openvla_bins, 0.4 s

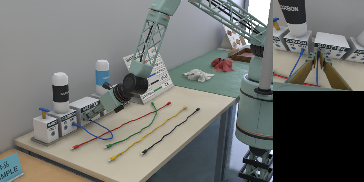R -232 123 1722, -67 45 59, 53 -27 81, 12. Camera 748, 2 -95 -32

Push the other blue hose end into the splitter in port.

127 127 127 128 128 128 41
